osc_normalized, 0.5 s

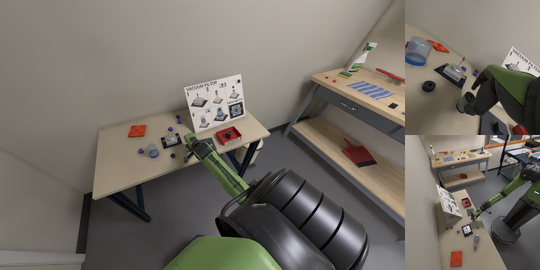R 555 -290 901, 36 -8 -93, 91 -19 37, 26, tips 15 19 125, 15 75 125, 6 44 74, -10 41 66. Head -38 48. Camera 112 -49 1544, 53 -41 -74, -62 -79 0

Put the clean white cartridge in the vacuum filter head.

[-0.003, 0.003, -0.077, 0.002, 0.002, 0.008, 0.41, 0.002, -0.016, 0.000, 0.002, 0.011, 0.003, 0.000, 0.000, 0.000, 0.000, 0.000, 0.000, 0.000, 0.000]
